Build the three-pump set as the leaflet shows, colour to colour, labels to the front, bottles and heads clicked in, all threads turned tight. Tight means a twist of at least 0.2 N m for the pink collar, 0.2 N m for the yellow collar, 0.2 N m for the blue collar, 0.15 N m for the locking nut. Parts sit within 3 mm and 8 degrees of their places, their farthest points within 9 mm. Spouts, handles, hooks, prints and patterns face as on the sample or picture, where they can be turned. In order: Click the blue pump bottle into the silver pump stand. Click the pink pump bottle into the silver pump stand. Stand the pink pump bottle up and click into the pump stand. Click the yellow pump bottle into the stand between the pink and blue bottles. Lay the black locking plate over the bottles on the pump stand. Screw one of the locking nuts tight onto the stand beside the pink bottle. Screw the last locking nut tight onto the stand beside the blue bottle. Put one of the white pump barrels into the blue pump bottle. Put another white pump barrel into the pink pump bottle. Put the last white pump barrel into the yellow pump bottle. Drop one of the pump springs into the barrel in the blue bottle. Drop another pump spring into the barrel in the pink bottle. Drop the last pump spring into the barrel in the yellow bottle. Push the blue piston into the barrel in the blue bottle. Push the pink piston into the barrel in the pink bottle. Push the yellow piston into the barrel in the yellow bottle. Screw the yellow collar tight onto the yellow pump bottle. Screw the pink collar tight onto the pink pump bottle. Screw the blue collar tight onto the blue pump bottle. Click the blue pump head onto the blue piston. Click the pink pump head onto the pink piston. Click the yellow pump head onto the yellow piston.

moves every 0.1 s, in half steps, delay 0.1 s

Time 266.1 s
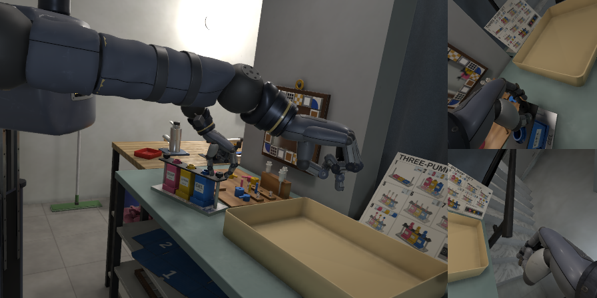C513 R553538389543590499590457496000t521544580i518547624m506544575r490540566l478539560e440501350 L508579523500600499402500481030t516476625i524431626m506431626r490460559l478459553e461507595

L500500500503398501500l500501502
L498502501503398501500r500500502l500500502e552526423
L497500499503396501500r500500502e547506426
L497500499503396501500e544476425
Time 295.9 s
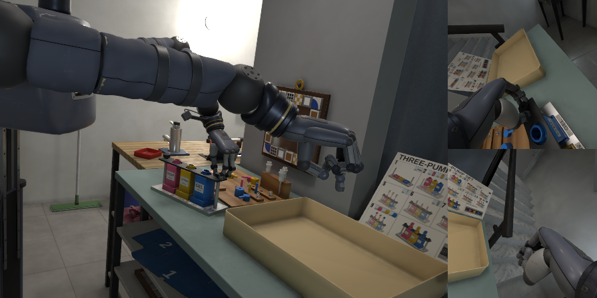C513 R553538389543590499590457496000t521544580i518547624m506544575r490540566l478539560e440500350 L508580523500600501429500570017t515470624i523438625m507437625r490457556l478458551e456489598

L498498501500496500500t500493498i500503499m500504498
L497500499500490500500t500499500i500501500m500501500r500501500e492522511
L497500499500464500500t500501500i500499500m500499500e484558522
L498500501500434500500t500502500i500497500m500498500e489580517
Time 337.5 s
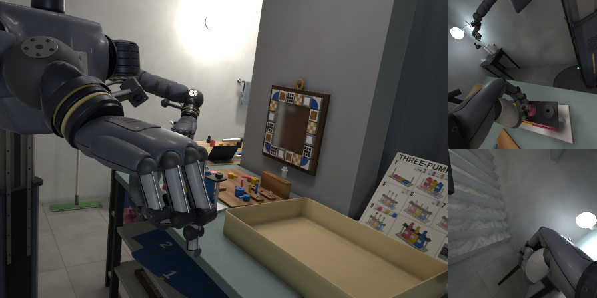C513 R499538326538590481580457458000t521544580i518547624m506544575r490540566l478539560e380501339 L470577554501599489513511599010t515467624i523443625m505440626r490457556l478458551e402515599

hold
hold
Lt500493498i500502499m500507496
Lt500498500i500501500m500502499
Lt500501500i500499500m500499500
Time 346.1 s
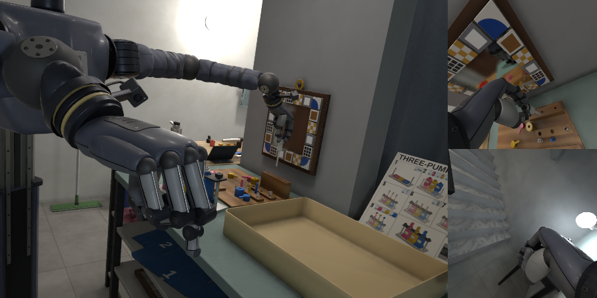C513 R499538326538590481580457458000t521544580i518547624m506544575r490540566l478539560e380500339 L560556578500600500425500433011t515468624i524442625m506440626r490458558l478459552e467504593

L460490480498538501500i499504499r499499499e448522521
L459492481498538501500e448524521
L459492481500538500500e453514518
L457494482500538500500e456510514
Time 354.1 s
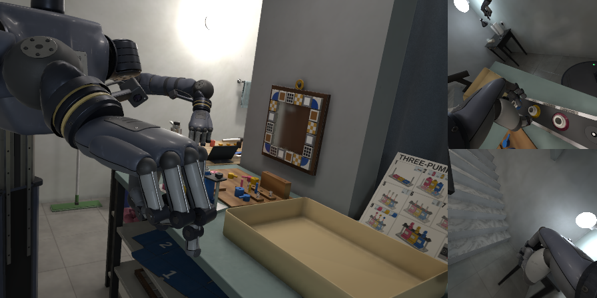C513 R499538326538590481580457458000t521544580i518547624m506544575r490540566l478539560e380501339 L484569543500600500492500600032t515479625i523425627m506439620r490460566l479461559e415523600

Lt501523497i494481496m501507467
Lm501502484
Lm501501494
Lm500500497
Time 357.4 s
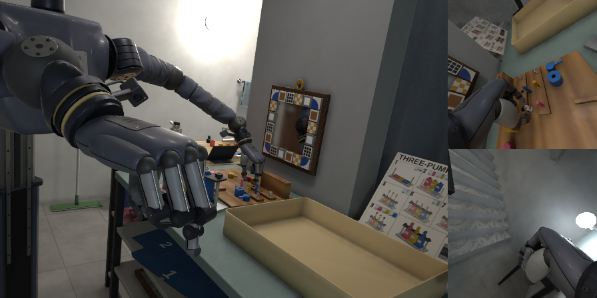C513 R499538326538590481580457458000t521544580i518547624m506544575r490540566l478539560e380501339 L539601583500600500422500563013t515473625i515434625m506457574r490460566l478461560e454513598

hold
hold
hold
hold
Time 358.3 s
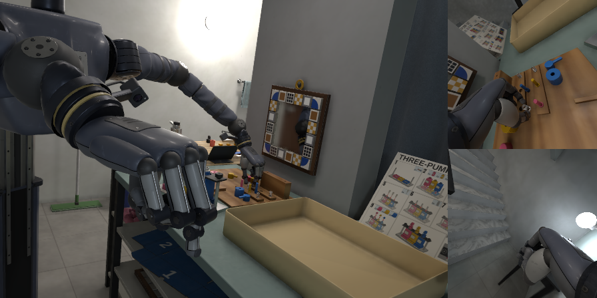C513 R499538326538590481580457458000t521544580i518547624m506544575r490540566l478539560e380501339 L539603583501600500422500563006t515468625i515438626m506457574r490460566l478461560e457510597

Lt500495500i501505500
Lt501496499i501504499
Lt501492497i501507497m500500498r500500498l501500498
Lt501489496i502511496m500500497r500500497
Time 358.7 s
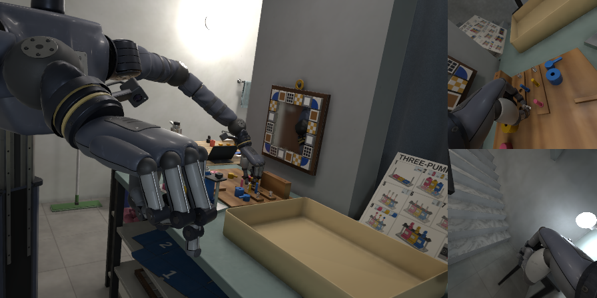C513 R499538326538590481580457458000t521544580i518547624m506544575r490540566l478539560e380501339 L539603583501600500422501563001t515465625i516442626m506457574r490460566l478461560e457511597

L500494500t501489496m500500497r500500497l501500497
L500480500m500500497r500500497
L495460494500502500500m500500497r500500497l501500497
L488440486499506503500i501511496m500500497r500500497
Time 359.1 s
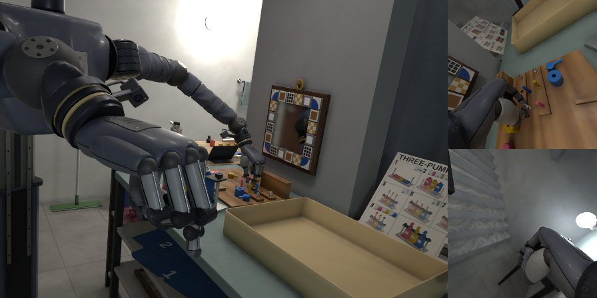C513 R499538326538590481580457458000t521544580i518547624m506544575r490540566l478539560e380501339 L539600583501600500423501563000t515463624i517442625m506456570r490460562l479461556e456510598

L476428472501514502500m500500497r500500497l500500498
L460430453500526500500m500500497r500499497l500500498
L450440438500534500500
L443448430500536500500m500500497r500499498l500499498
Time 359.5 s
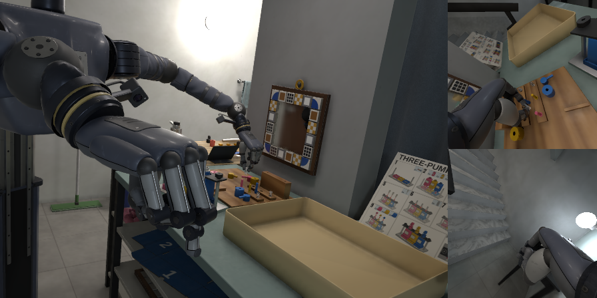C513 R499538326538590481580457458000t521544580i518547624m506544575r490540566l478539560e380501339 L532586575500600500432500573000t515463624i516442625m507456566r490460558l479461553e446509601

L440456425498538501500
L440462423498538501500e475502504
L440464423498538501500m500499498r499499499l500499499e477504503
L439466422498536501500e483502502
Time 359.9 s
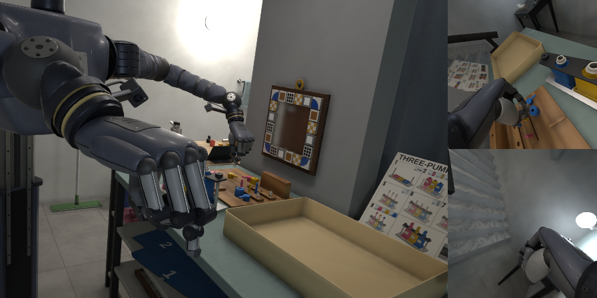C513 R499538326538590481580457458000t521544580i518547624m506544575r490540566l478539560e380501339 L519576559501600500455500589000t515463624i516442625m507456564r490459557l479460552e438508603

L437468422499536503500e489500501
L437470422499538503500r500498499l500499499
L440472425498534501500
L443478430498526501500
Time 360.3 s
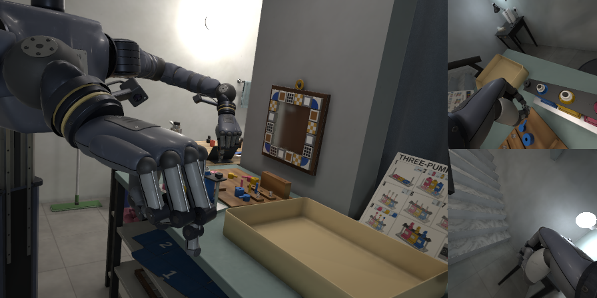C513 R499538326538590481580457458000t521544580i518547624m506544575r490540566l478539560e380500339 L506569543500600500481500598000t515463624i516442625m507455563r490457556l478458551e436508603

L454486443500518500500
L470500464
L485506481498502501500
L495506494
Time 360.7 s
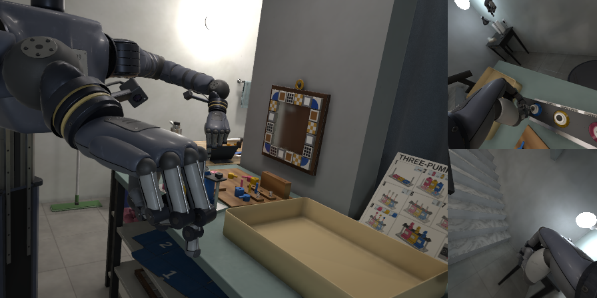C513 R499538326538590481580457458000t521544580i518547624m506544575r490540566l478539560e380500339 L498567533501600501492499600000t515463624i516442625m507455563r490457556l478458551e436507603

hold
hold
hold
L502512499496500500500
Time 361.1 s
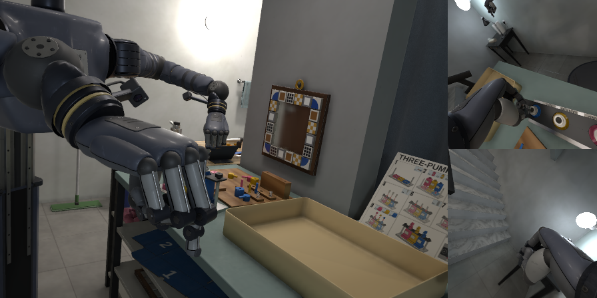C513 R499538326538590481580457458000t521544580i518547624m506544575r490540566l478539560e380500339 L497568532500600500492500600000t515463624i516442625m507455563r490457556l478458551e436507603

L503522501493500499500
L501522502
L501518502e500508500
L500510500
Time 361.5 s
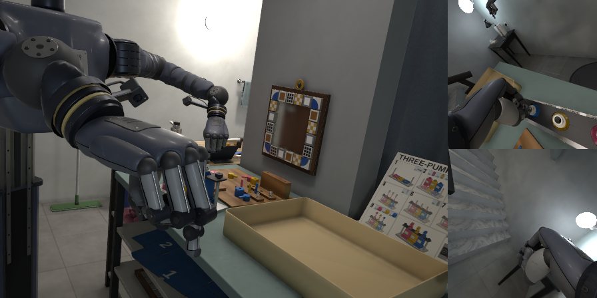C513 R499538326538590481580457458000t521544580i518547624m506544575r490540566l478539560e380500339 L497572532500600497492503600000t515463624i516442625m507455563r490457556l478458551e436507603

hold
hold
Lt500491497
hold
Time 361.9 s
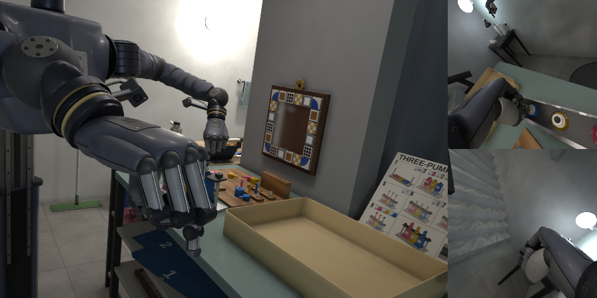C513 R499538326538590481580457458000t521544580i518547624m506544575r490540566l478539560e380500339 L497573532500600497492503600000t515463624i516442625m507455563r490457556l478458551e436508603

L500508500
L500516500
L500512500
hold
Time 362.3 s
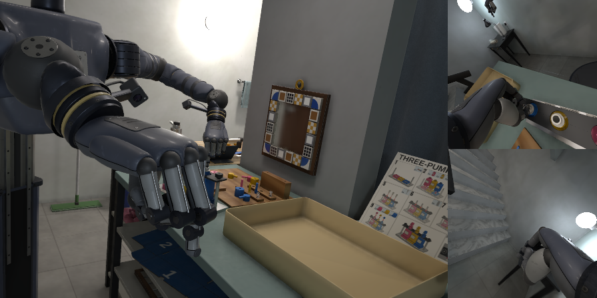C513 R499538326538590481580457458000t521544580i518547624m506544575r490540566l478539560e380501339 L497575532500600497492503600000t515464624i516442625m507455563r490457556l478458551e437508603

hold
L498500501t500493498i501508497
Lt500498499i500503499
Lt500501500i500499500
Lt500502500i500498500
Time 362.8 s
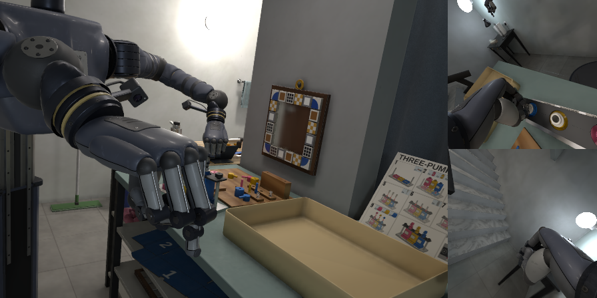C513 R499538326538590481580457458000t521544580i518547624m506544575r490540566l478539560e380501339 L497575532500600497492503600001t515465624i516442625m507455563r490457556l478458551e437508603

Lt500503500i499497500
Lt500504500i499496500
Lt500506500i499494500m500501505r500502504l500502504
Lm500501504l500501503
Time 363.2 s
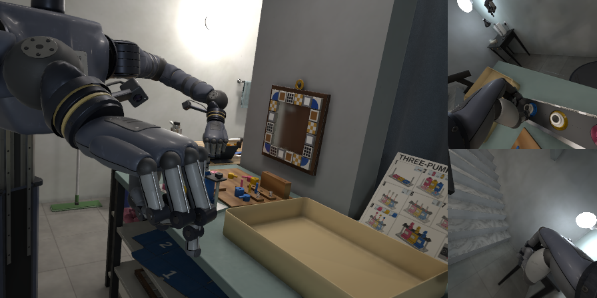C513 R499538326538590481580457458000t521544580i518547624m506544575r490540566l478539560e380501339 L497575532500600497492503600007t515469624i515438625m507455563r490457556l478458551e437508603

Li500497500m500501507r500502507l501502505
Lr500501504l501501503
L500498500m499499504r500500504
L500484500m499499503r500500502l500500502
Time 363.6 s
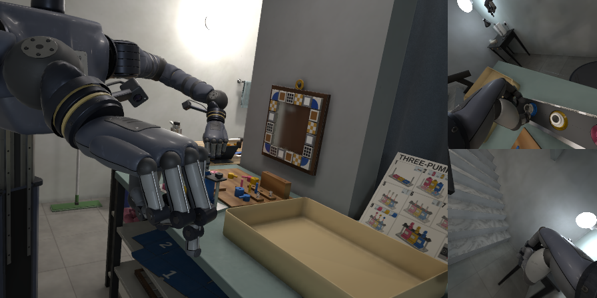C513 R499538326538590481580457458000t521544580i518547624m506544575r490540566l478539560e380501339 L497575532500600497492503600012t515472624i515434625m507457570r490459563l478461556e437508603

L506474503m500500502r500500502
L535490515503500501500m500500502r500500502l500500502
L563514530m500500502
L584534540504502500500l501500501
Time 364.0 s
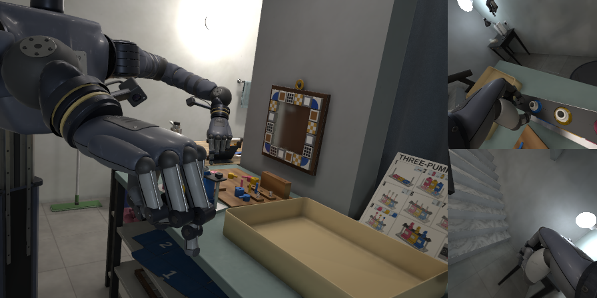C513 R498538326538590481580457458000t521544580i518547624m506544575r490540566l478539560e380501339 L500572533500600497492503600012t515472624i515434625m506456573r490459565l478461558e438508603

L591544545504502500500r500501501l501500501
L592546547
L589544546
L588544544502502499500
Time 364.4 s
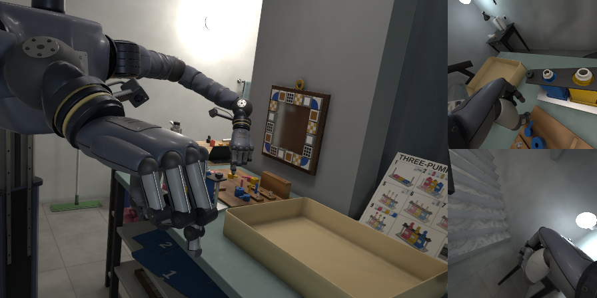C513 R499538326538590481580457458000t521544580i518547624m506544575r490540566l478539560e380501339 L519580543499600499493501600012t515472624i515434625m506456574r490460566l479461559e454507599

L589544546
L584546544
L574544538501500497500
L547540525e549522461
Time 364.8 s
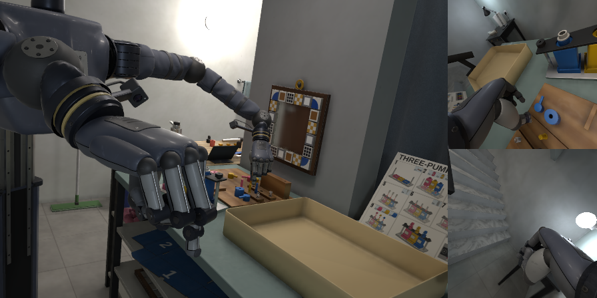C513 R499538326538590481580457458000t521544580i518547624m506544575r490540566l478539560e380501339 L540591553499600500494500600012t515472624i515434625m506456574r490460567l479461559e473505589

L523532513e525524478
L505518506
L501504502
hold
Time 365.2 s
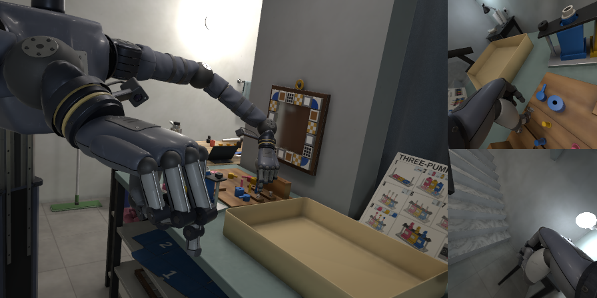C513 R499538326538590481580457458000t521544580i518547624m506544575r490540566l478539560e380500339 L545597555500600500495500600012t515472624i515434625m506456574r490460567l479461559e480509583

hold
L501514502
L500526504
L500528504
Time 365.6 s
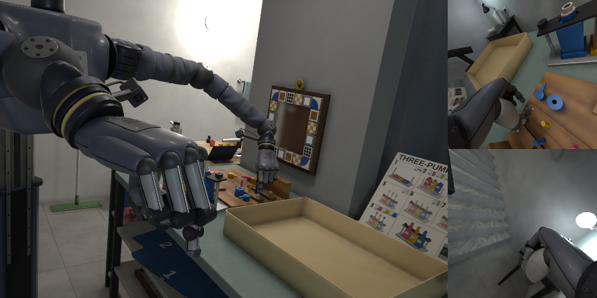C513 R499538326538590481580457458000t521544580i518547624m506544575r490540566l478539560e380500339 L545599556500600500495500600012t515472624i515434625m506456574r490460567l479461559e481509583

L501522502
L500514500
hold
hold
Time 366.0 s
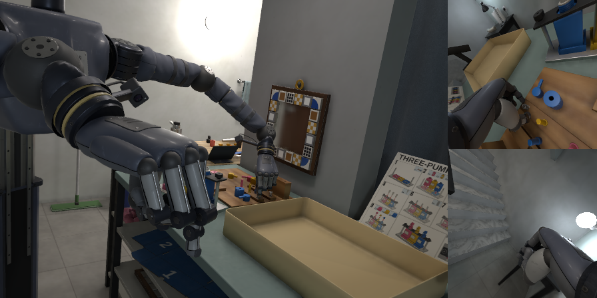C513 R499538326538590481580457458000t521544580i518547624m506544575r490540566l478539560e380500339 L545603556500600500495500600012t515472624i515434625m506456574r490460567l479461559e482511581

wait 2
Lt500497500i500503500
Lt500496500i500504500
Li500504500
Lt500497500i500505500
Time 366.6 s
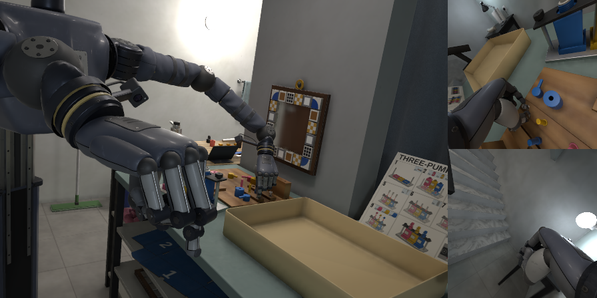C513 R499538326538590481580457458000t521544580i518547624m506544575r490540566l478539560e380500339 L545603556500600500494500600008t515469624i515436625m506456574r490460567l479461559e482511581

Lt500497500i500505500
Li500505500
Lt500497500i500504500
Lt500497501i500501500
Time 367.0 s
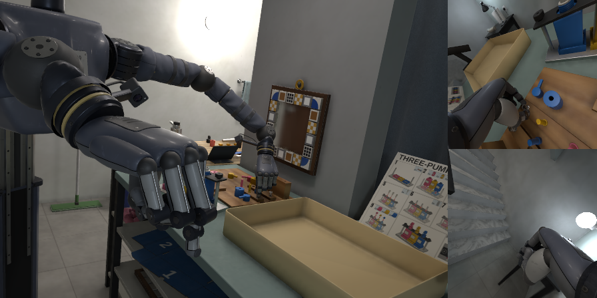C513 R499538326538590481580457458000t521544580i518547624m506544575r490540566l478539560e380500339 L545603556500600500494500600003t515467624i516441626m506456574r490460567l479461559e482511581

Lt500497500
Li501506498r500500499
Lt501494498i502511497m500500498r500500497l500500498
Lt501491496i502514495m500500497
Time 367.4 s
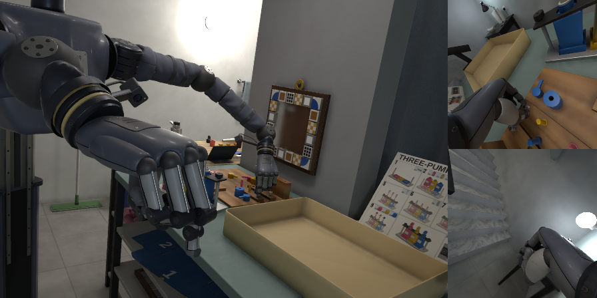C513 R499538326538590481580457458000t521544580i518547624m506544575r490540566l478539560e380500339 L545603556500600500494500600001t515465625i516442626m506456574r490460566l479461559e482511581

L500498500t501490496i502512496m500500497r500500497l501500497
L500484500t501489496i502513496m500500497r500500497
L496466502i502512496m500500497r500500497l501500498
L480446501500504500500m500500497r500500497l500500498
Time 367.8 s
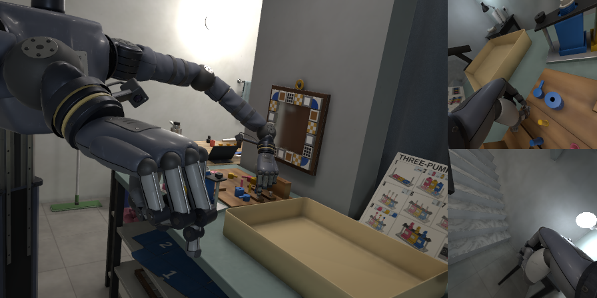C513 R499539326538590481580457458000t521544580i518547624m506544575r490540566l478539560e380500339 L545602556500600500494500600000t515465624i516444626m506456571r490460563l479461556e482511582

L461432498500506500500m500500497r500500497l500500498
L433436497498510501500
L408448496499516503500m500500497r500499497l500499498
L397456497501518502500
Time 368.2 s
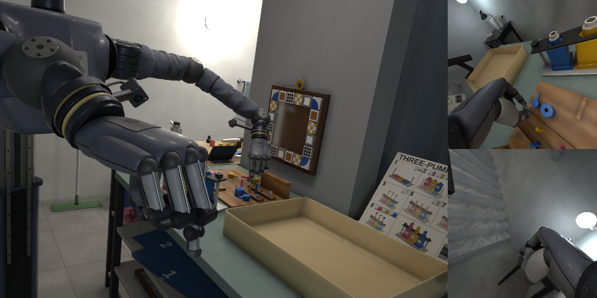C513 R499538326538590481580457458000t521544580i518547624m506544575r490540566l478539560e380500339 L537589556500600500499500600000t515465624i516444626m506456567r490460559l479461554e471506590

L394458497500518500500m500500497l500499498
L394460497498518501500
L394462497499518503500m500499498r499499499l500499499
L394462497499518503500
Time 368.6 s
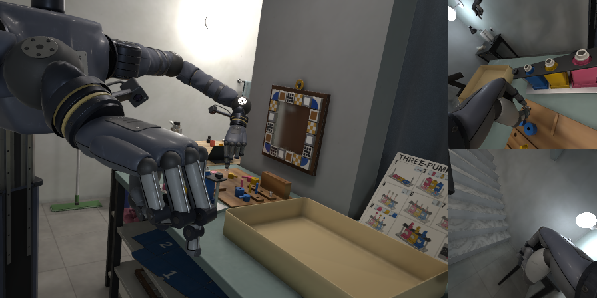C513 R499538326538590481580457458000t521544580i518547624m506544575r490540566l478539560e380500339 L511579555501600500514500599000t515465624i516444626m506456564r490460557l479459551e451502600

L394462497499518503500
L394462497498518501500r500498499
L394462497498518501500
L399466496499516503500e410490500
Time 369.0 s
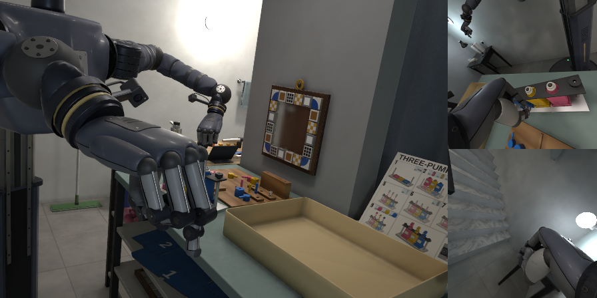C513 R499538326538590481580457458000t521544580i518547624m506544575r490540566l478539560e380500339 L489571554501600500527500596001t515465624i516444626m506455563r490458556l478458551e432499603

L410474497499512503500e419488495
L437492497e449488493
L465508498e473494496
L487510500
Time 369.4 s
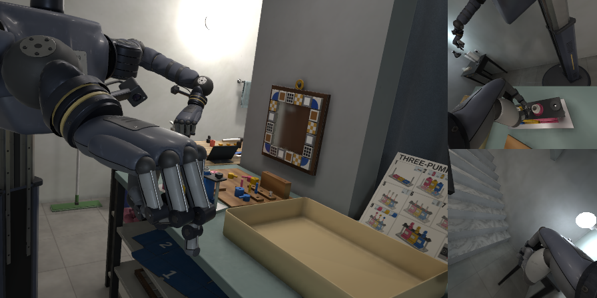C513 R499538326538590481580457458000t521544580i518547624m506544575r490540566l478539560e380500339 L473566554500600500533500594001t515465624i516444626m506455563r490457556l478458551e415496603

L498506501
hold
hold
hold
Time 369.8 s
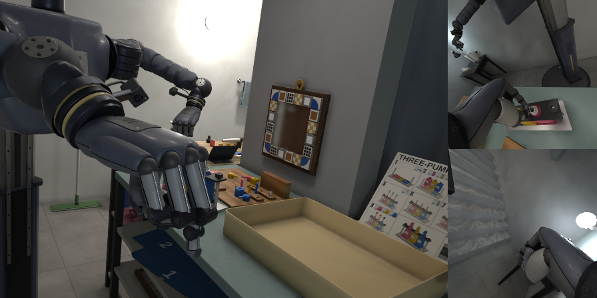C513 R499538326538590481580457458000t521544580i518547624m506544575r490540566l478539560e380501339 L471568554500600500533500594001t515465624i516444626m506455563r490457556l478458551e414496602

L500510500496500502500
L502520499495500503500
L502522499
L500518500
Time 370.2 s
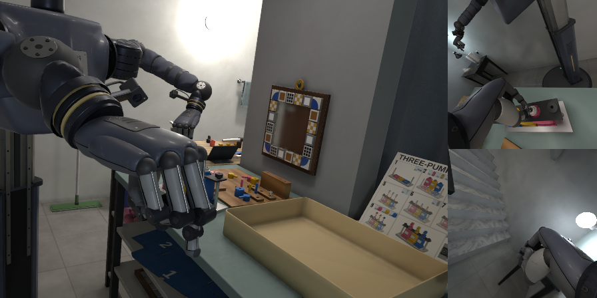C513 R499538326538590481580457458000t521544580i518547624m506544575r490540566l478539560e380501339 L471571554499600497533503594001t515465624i516444626m506455563r490457556l478458551e415496603

hold
L500502500
hold
hold
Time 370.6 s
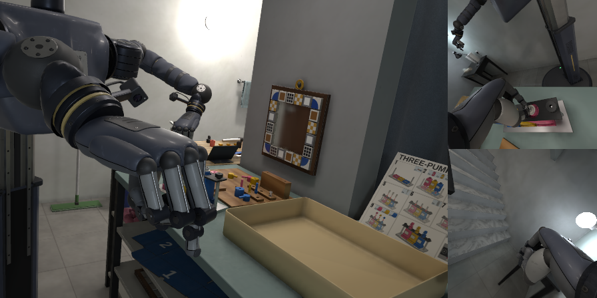C513 R499538326538590481580457458000t521544580i518547624m506544575r490540566l478539560e380501339 L471572554498600497533503594001t515465624i516444626m506455563r490457556l478458551e416497603

L500508500
L500516500
L498512501
L500504500
